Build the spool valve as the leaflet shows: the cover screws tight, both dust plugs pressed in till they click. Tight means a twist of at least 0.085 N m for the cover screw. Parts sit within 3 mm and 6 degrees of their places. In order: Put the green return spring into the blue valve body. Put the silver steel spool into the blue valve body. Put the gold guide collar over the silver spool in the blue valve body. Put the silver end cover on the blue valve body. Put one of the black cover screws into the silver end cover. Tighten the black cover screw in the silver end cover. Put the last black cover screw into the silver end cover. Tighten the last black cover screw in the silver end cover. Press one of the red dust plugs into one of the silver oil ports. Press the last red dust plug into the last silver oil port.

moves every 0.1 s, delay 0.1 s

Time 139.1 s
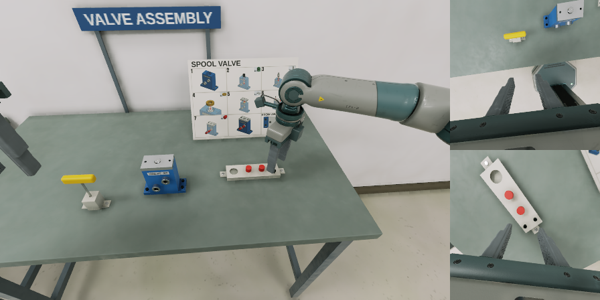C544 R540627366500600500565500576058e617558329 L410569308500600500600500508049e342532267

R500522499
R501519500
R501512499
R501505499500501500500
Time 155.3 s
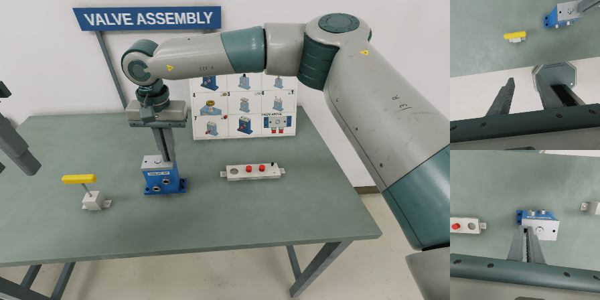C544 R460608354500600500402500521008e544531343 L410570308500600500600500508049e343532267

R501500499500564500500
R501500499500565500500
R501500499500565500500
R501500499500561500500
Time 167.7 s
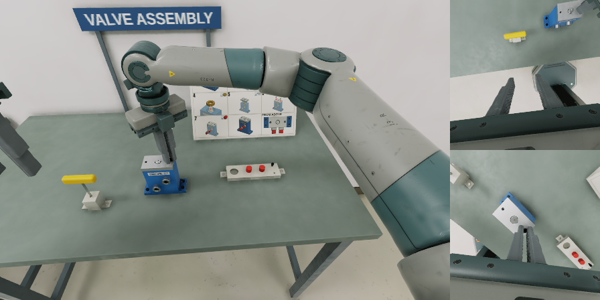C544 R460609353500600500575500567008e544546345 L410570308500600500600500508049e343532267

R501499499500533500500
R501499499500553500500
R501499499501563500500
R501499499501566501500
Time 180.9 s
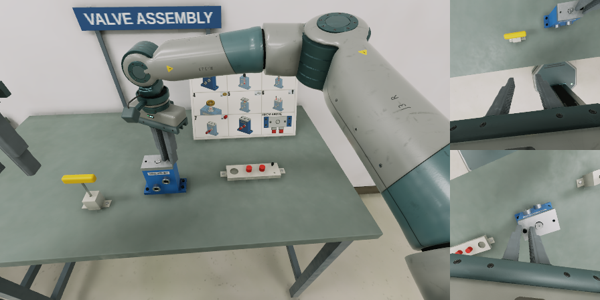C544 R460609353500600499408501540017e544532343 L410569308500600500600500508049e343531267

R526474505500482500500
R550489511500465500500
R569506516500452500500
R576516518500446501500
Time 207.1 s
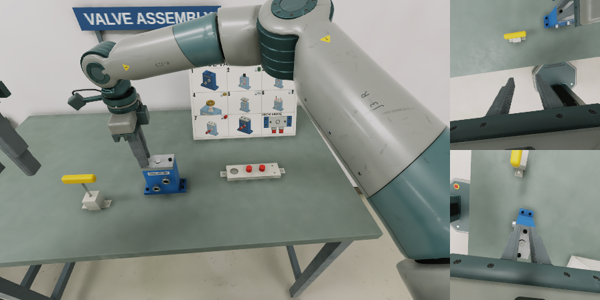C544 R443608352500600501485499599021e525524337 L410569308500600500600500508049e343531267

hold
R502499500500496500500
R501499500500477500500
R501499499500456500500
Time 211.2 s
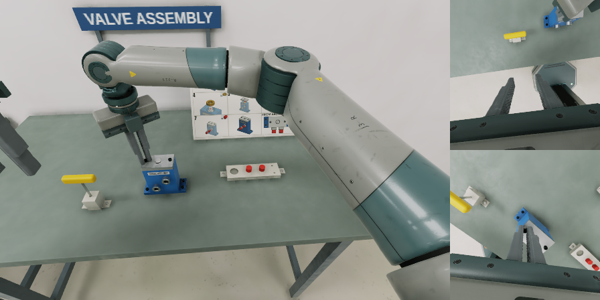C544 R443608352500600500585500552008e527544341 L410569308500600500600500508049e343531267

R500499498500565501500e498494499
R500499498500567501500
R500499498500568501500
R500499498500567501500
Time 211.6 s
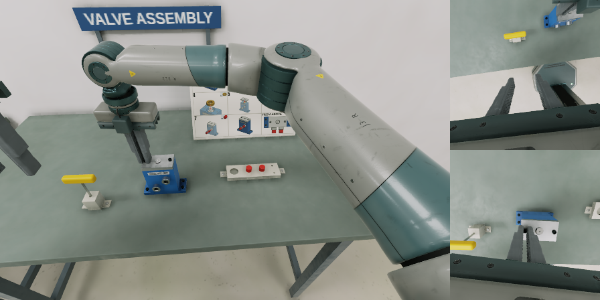C544 R443609352500600500597500478008e527541341 L410569308500600500600500508049e343531267

R500499498500567501500
R499499498500567501500
R499499498500567501500
R499499498500567501500
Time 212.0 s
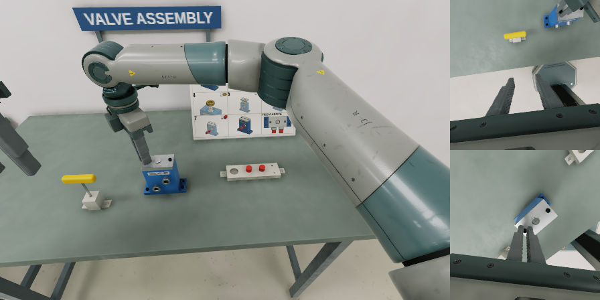C544 R443609352501600500552500414008e527540341 L410569308500600500600500508049e343531267

R499499498501567501500
R499499498501568501500
R499499498501568501500
R499499498500567501500
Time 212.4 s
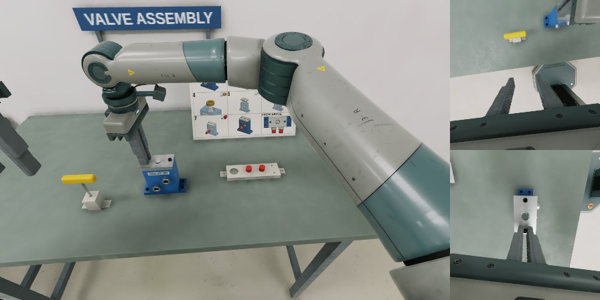C544 R443609352501600500474500403008e527537341 L410569308500600500600500508049e343531267

R499499499500567501500
R499499499501567501500e498490497
R500499499501567501500
R500499499501567501500
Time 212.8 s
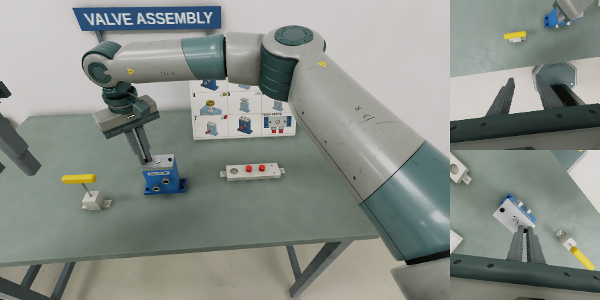C544 R443609352501600500413501452008e527534340 L410569308500600500600500508049e343531267

R500499499501567501500
R500499499500567501500
R500499499500567501500
R500499499500567501500
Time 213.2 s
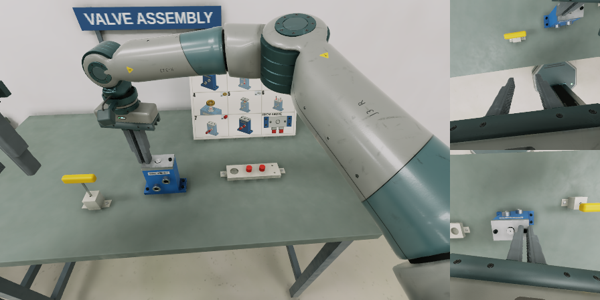C544 R443609352500600500404500530008e527530339 L410569308500600500600500508049e343531267

R500499499501567501500
R500499499501567500500
R501499499500563500500
R501499499500544500500
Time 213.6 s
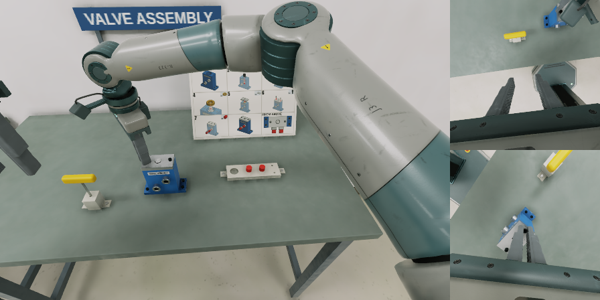C544 R443609352500600501455500590008e526526338 L410569308500600500600500508049e343531267

R501499499500523501500
hold
hold
hold
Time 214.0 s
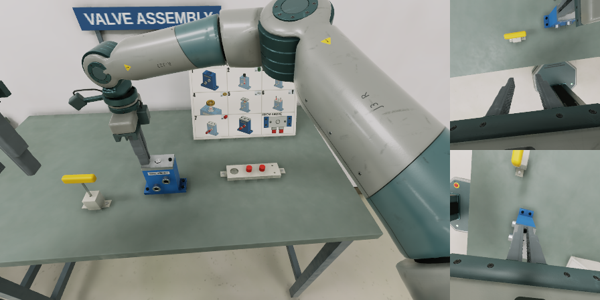C544 R443609352500600500483499599008e526525337 L410569308500600500600500508049e343531267

R501499499500500500514
R501499499500500500509
hold
R501499499
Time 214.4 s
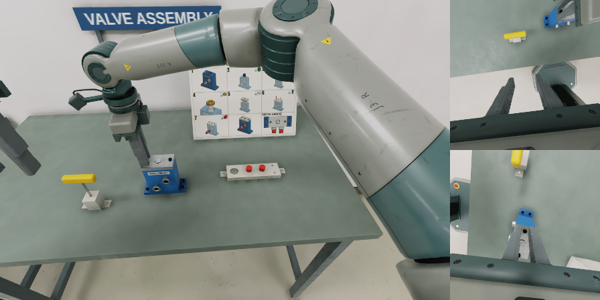C544 R443609352500600500483500599017e526525337 L410569308500600500600500508049e343531267

R501499499500496500500
R501499499500477500500
R501499499500456500500
R502499499500441500500
R502499499500435500500
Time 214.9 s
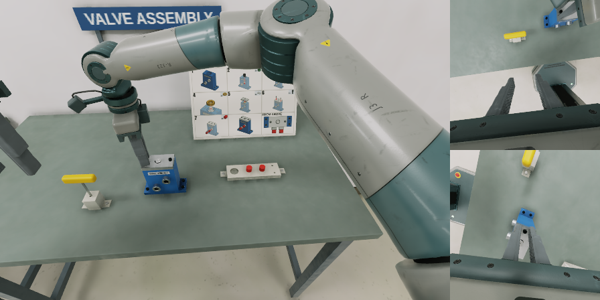C544 R443609352500600500453500588017e526528338 L410569308500600500600500508049e343531267

R502499499500433500500
R501499499500433500500
R501499499501433500500
R500499498501434500500
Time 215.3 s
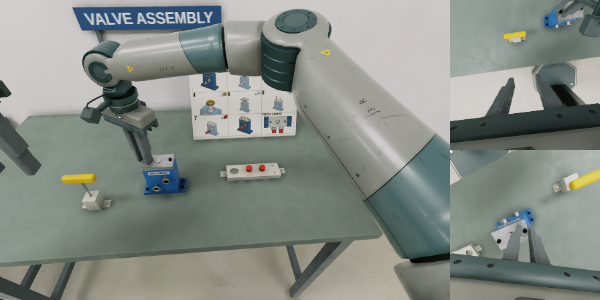C544 R443609352500600500404500528017e527532339 L410569308500600500600500508049e343531267

R501499499501433500500
R501499499500433500500
R501499499500433500500
R501499499500434500500
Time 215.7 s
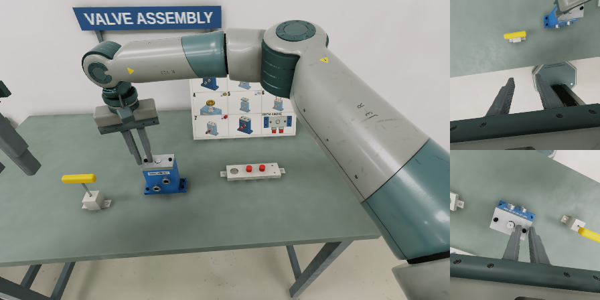C544 R443608352500600501413500450017e528535340 L410569308500600500600500508049e343531267

R501500499500434500500
R502499499500434500500
R502499499500433500500
R501499499500433500500
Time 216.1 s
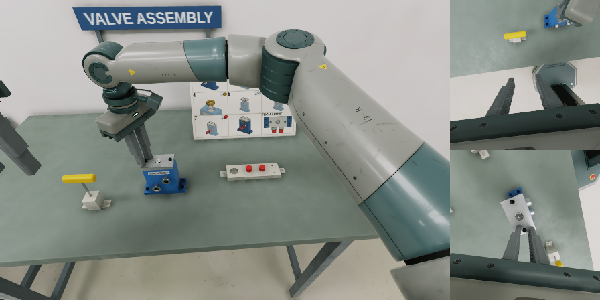C544 R443608352500600500475500403017e528538341 L410569308500600500600500508049e343531267

R501500499501433500500
R501499499501433500500
R501499499501433500500
R501499499500434499500
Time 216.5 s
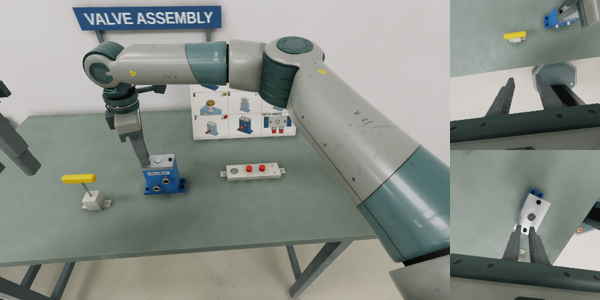C544 R443609352499600501553501415017e528541341 L410569308500600500600500508049e343531267

R501499499500434499500
R501499499500433499500
R501499499500433500500
R501499499500433500500
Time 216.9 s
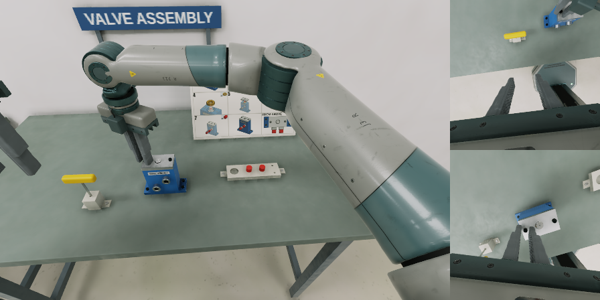C544 R443609352500600500598500480017e528543341 L410569308500600500600500508049e343531267

R502499499500434500500
R502499499500437500500
R502499499500456500500
R501499499501477500500
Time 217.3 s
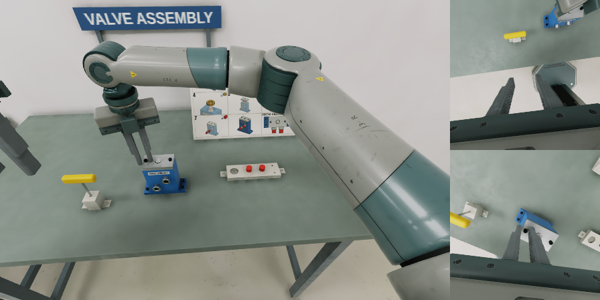C544 R443609352500600500584500554017e528544342 L410569308500600500600500508049e343531267

hold
hold
R501499499500500500500
hold
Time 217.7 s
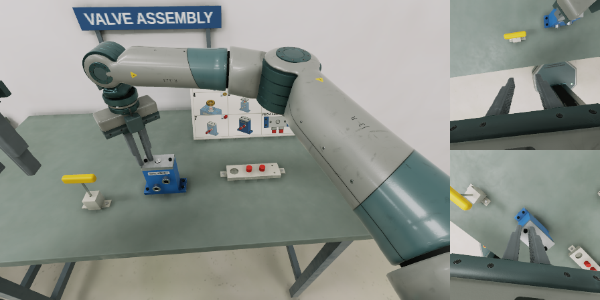C544 R443609352500600501577500564017e528544342 L410569308500600500600500508049e343531267

hold
R501499499500500500483
hold
hold
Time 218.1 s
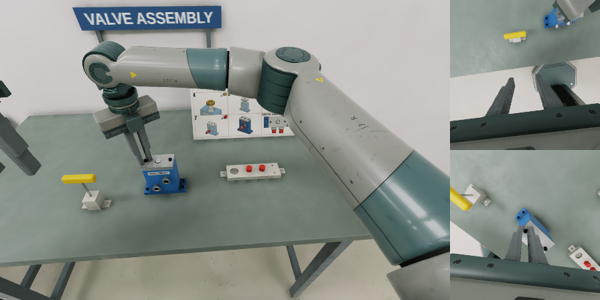C544 R443609352500600500577500564009e528544342 L410569308500600500600500508049e343531267

hold
R501499498500504500500
R501499498500521500500
R501499498500542500500
R501499498500556501500
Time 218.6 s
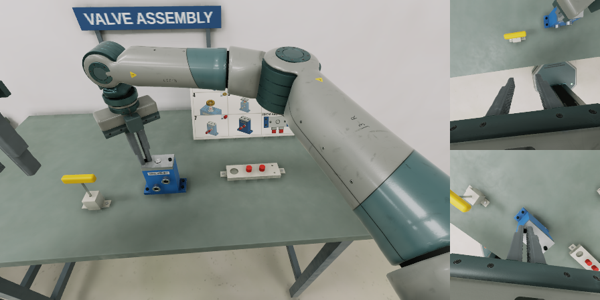C544 R443609352500600501585500553008e528544341 L410569308500600500600500508049e343531267

R501499498500562501500e498493499
R500499498500563501500
R500499498500564501500
R500499498500563501500
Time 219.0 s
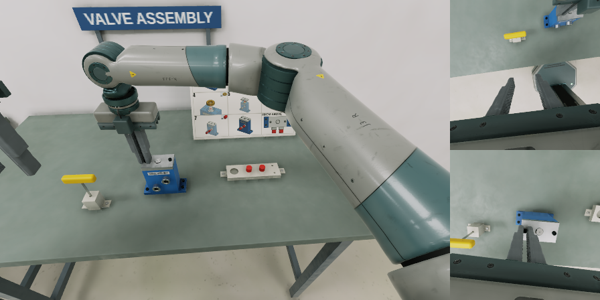C544 R443609352500600501598500483008e527541341 L410569308500600500600500508049e343531267

R500499498500563501500
R500499498500563501500
R500499498500564501500
R500498498500564501500
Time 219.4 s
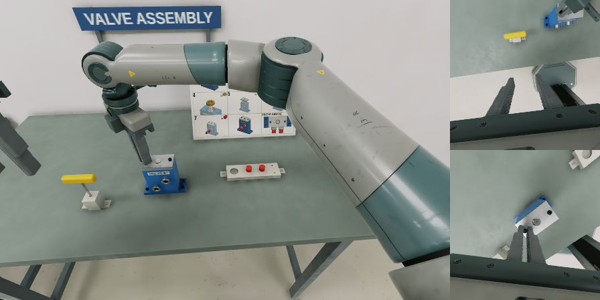C544 R443609352501600501559500419008e527539341 L410569308500600500600500508049e343531267

R500498498500563501500
R500498498500563501500
R500498498500563501500
R500498498501564501500
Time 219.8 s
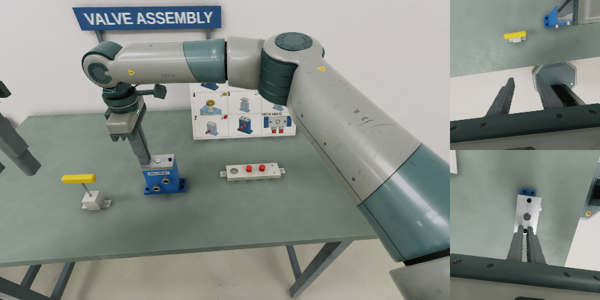C544 R443609352501600500487500401008e527538340 L410569308500600500600500508049e343531267

R500498499501560501500
R500498499501542501500
hold
hold
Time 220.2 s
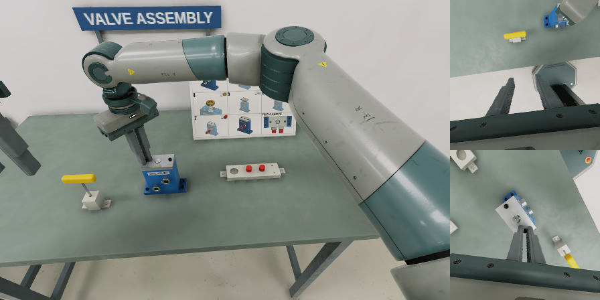C544 R443609352501600500430501428008e527536340 L410569308500600500600500508049e343531267

R500498499500501501500
hold
R500498499500503501500
R500498499500515501500
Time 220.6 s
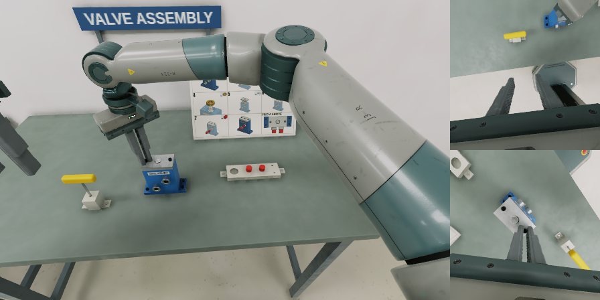C544 R443609352500600500428500430008e527536340 L410569308500600500600500508049e343531267

R500498499500530501500
R500498499500541501500
R500498499500545501500
R500498499500546501500
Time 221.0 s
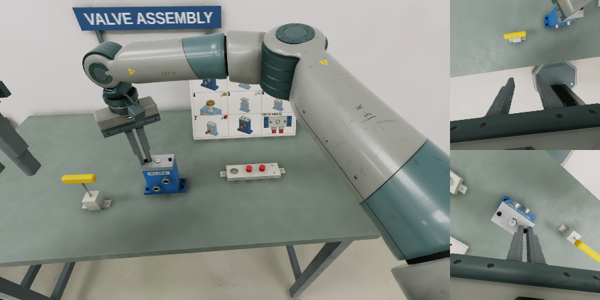C544 R443609352500600500409500459008e527534340 L410569308500600500600500508049e343531267

R500498499500545500500
R501499499500495500500
hold
hold
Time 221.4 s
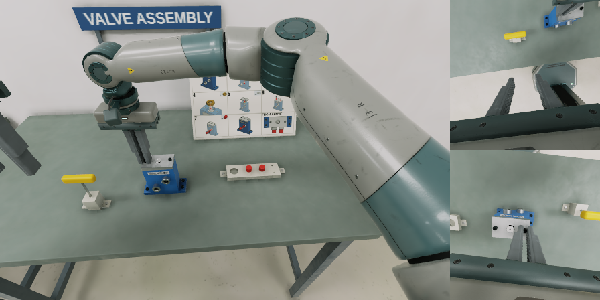C544 R443609352500600500401500487009e527534340 L410569308500600500600500508049e343531267

hold
hold
R501499500500522500500
R500498500500541500500
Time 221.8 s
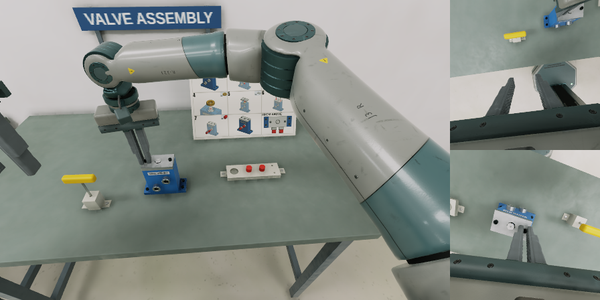C544 R443609352500600500403500476008e527534340 L410569308500600500600500508049e343531267

R501498500500539500500
R501498499501522500500
hold
hold
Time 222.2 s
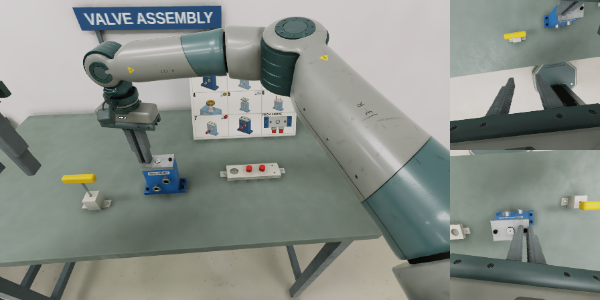C544 R443609352500600500401500514009e527532339 L410569308500600500600500508049e343531267

hold
R501498499500500501515
R501498499500500501508
R501499499
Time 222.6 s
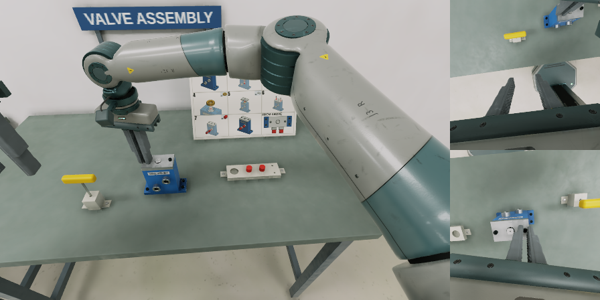C544 R443609352500600500401500515024e527532340 L410569308500600500600500508049e343531267

hold
hold
hold
hold
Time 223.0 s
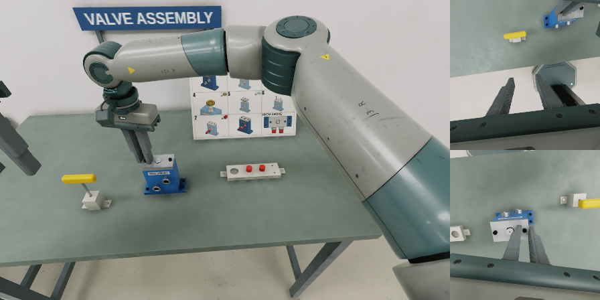C544 R443609352500600500401500515017e527532340 L410569308500600500600500508049e343531267

R501499499500485500500
R501498499500470500500
R501499499500459500500
R501499499500458500500
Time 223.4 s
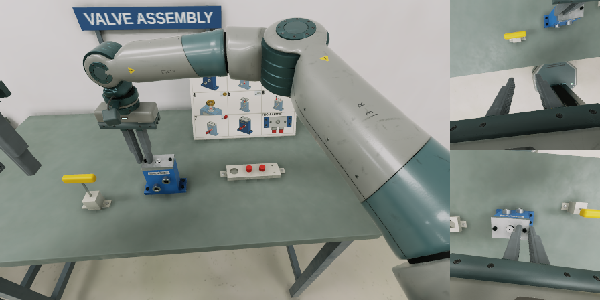C544 R443609352500600500401500487017e527534340 L410569308500600500600500508049e343531267

R502499499500470500500
hold
hold
hold
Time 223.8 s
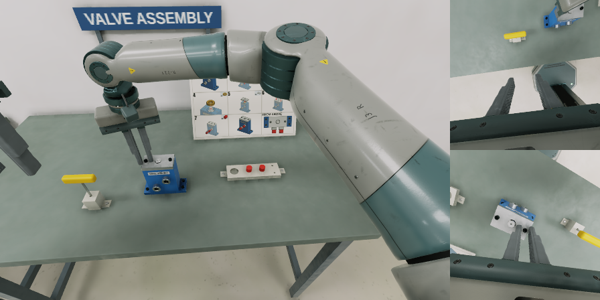C544 R443609352500600500408500462017e528535340 L410569308500600500600500508049e343531267

hold
R501499499500500500483
hold
hold
hold
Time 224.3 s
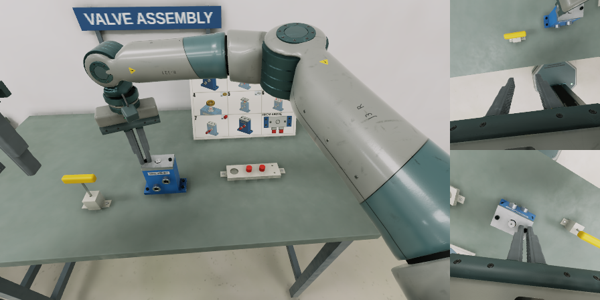C544 R443609352500600500408500462008e527535340 L410569308500600500600500508049e343531267

R501499499500504500500
R501499499500511500500
R501499499500518500500
R501499499500521500500
R501499499500522500500
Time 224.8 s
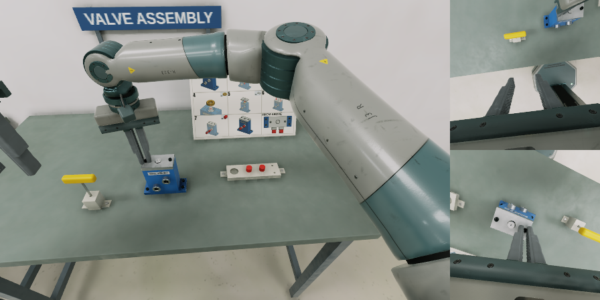C544 R443609352500600500403500474008e527534340 L410569308500600500600500508049e343531267

R501499499500523500500
R501499499501519500500
R500499499501512500500
hold
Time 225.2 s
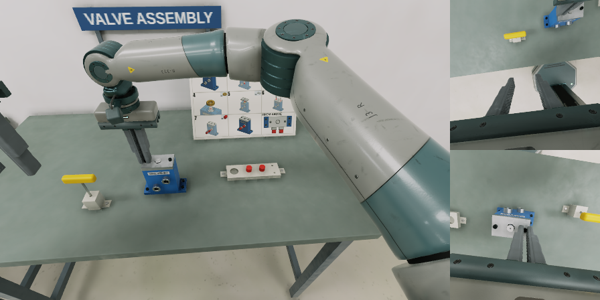C544 R443609352500600500400500498008e527533340 L410569308500600500600500508049e343531267

hold
hold
R500499499500500501514
R500499499500500501509
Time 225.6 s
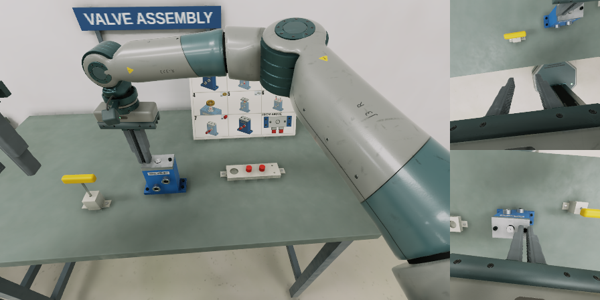C544 R443608352500600500400500500017e527533340 L410569308500600500600500508049e343531267

hold
R502499499
hold
hold
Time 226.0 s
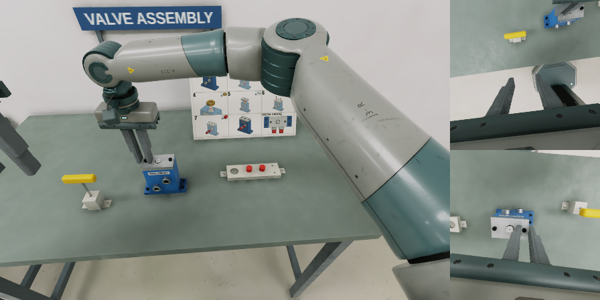C544 R443609352500600500400500500017e527533340 L410569308500600500600500508049e343531267

R501499499
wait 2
R501487499500500500516
R505476500501498501500
R520474504504489505500
